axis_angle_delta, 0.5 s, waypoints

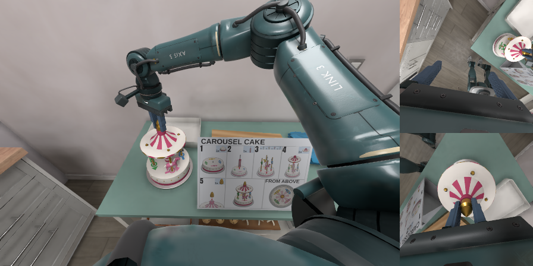R 511 -38 260, 0 0 -100, 83 56 0, 25. L 457 316 538, 0 0 -100, 0 -100 0, 110. Base. Head -22 41. Camera 107 -31 557, 70 -28 -66, -37 -93 0

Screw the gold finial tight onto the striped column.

right position: 0.1 -0.1 -0.4; rotation: -0.06 0.04 -1.00 7.2; gripper: 4.1
left position: 0.1 0.0 0.0
base: 0.0 0.0 0.0
